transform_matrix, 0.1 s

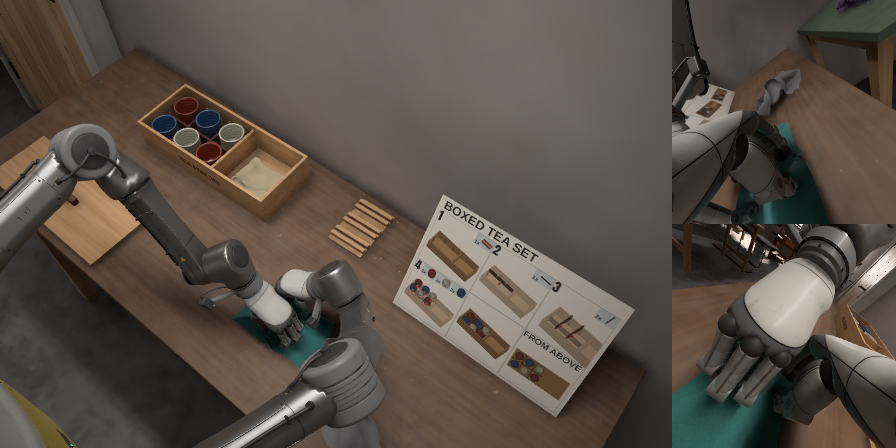R 635 -45 15, 0 1 -100, -14 99 1, 20, tips 17 37 131, 24 72 134, 7 74 134, -11 73 131. L 557 -58 16, 1 -1 -100, -14 99 -1, 33, tips 15 -26 134, 25 -75 135, 7 -76 135, -11 -76 132. Base. Camera 230 -558 1300, 41 38 -83, 66 -75 -2
right matrix: -0.990 -0.140 -0.002 0.635 -0.140 0.990 0.005 -0.045 0.002 0.005 -1.000 0.015; gripper: 0.020; thumb: 0.017 0.037 0.131; index: 0.024 0.072 0.134; middle: 0.007 0.074 0.134; ring: -0.011 0.073 0.131
left matrix: -0.991 -0.135 0.007 0.557 -0.135 0.991 -0.006 -0.058 -0.006 -0.007 -1.000 0.016; gripper: 0.033; thumb: 0.015 -0.026 0.134; index: 0.025 -0.075 0.135; middle: 0.007 -0.076 0.135; ring: -0.011 -0.076 0.132
base: 0.000 0.000 0.000

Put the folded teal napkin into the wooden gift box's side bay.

right matrix: -0.990 -0.140 -0.002 0.636 -0.140 0.990 0.005 -0.046 0.001 0.005 -1.000 0.014; gripper: 0.018; thumb: 0.016 0.036 0.132; index: 0.024 0.069 0.134; middle: 0.007 0.073 0.134; ring: -0.011 0.070 0.131
left matrix: -0.991 -0.136 0.006 0.557 -0.136 0.991 -0.004 -0.058 -0.006 -0.005 -1.000 0.014; gripper: 0.020; thumb: 0.016 -0.038 0.132; index: 0.025 -0.070 0.134; middle: 0.007 -0.073 0.134; ring: -0.011 -0.070 0.132
